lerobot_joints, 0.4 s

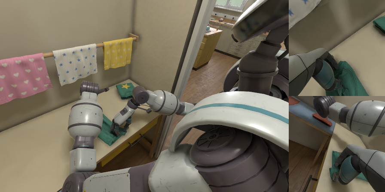R joints 41 26 -41 118 50 -78 -22, 514 40 823, 0 3 -100, 26 96 3, 20, tips 22 38 153, 30 78 155, 6 78 154. L joints 57 22 -38 95 22 -83 32, 772 84 835, -11 1 -99, -99 9 11, 40, tips 22 -28 153, 30 -88 154, 6 -88 154. Torso joints 494. Base. Camera 114 414 1526, 46 -64 -61, -75 -65 12
{"right_j1.pos": 40.9, "right_j2.pos": 25.7, "right_j3.pos": -40.5, "right_j4.pos": 118.3, "right_j5.pos": 49.8, "right_j6.pos": -77.6, "right_j7.pos": -21.6, "right_grip.pos": 17, "right_thumb_x.pos": 21.5, "right_thumb_y.pos": 37.6, "right_thumb_z.pos": 153.0, "right_index_x.pos": 29.8, "right_index_y.pos": 78.1, "right_index_z.pos": 154.7, "right_middle_x.pos": 5.6, "right_middle_y.pos": 78.3, "right_middle_z.pos": 154.5, "left_j1.pos": 56.8, "left_j2.pos": 21.7, "left_j3.pos": -38.3, "left_j4.pos": 94.6, "left_j5.pos": 22.1, "left_j6.pos": -83.4, "left_j7.pos": 32.4, "left_grip.pos": 34, "left_thumb_x.pos": 21.5, "left_thumb_y.pos": -27.6, "left_thumb_z.pos": 153.0, "left_index_x.pos": 29.6, "left_index_y.pos": -88.1, "left_index_z.pos": 154.2, "left_middle_x.pos": 6.0, "left_middle_y.pos": -88.3, "left_middle_z.pos": 154.3, "t1.pos": 493.6, "forward.pos": 0.0, "left.pos": 0.0, "turn_left.pos": 0.0}

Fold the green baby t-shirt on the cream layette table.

{"right_j1.pos": 40.7, "right_j2.pos": 25.7, "right_j3.pos": -40.5, "right_j4.pos": 118.1, "right_j5.pos": 49.8, "right_j6.pos": -77.2, "right_j7.pos": -21.9, "right_grip.pos": 18, "right_thumb_x.pos": 21.8, "right_thumb_y.pos": 36.6, "right_thumb_z.pos": 153.2, "right_index_x.pos": 29.8, "right_index_y.pos": 78.0, "right_index_z.pos": 154.8, "right_middle_x.pos": 5.8, "right_middle_y.pos": 78.5, "right_middle_z.pos": 155.1, "left_j1.pos": 56.8, "left_j2.pos": 21.6, "left_j3.pos": -38.3, "left_j4.pos": 94.1, "left_j5.pos": 22.4, "left_j6.pos": -83.6, "left_j7.pos": 32.3, "left_grip.pos": 34, "left_thumb_x.pos": 21.4, "left_thumb_y.pos": -27.7, "left_thumb_z.pos": 153.0, "left_index_x.pos": 29.6, "left_index_y.pos": -88.8, "left_index_z.pos": 154.2, "left_middle_x.pos": 5.4, "left_middle_y.pos": -88.9, "left_middle_z.pos": 154.4, "t1.pos": 493.4, "forward.pos": 0.1, "left.pos": 0.1, "turn_left.pos": 0.0}
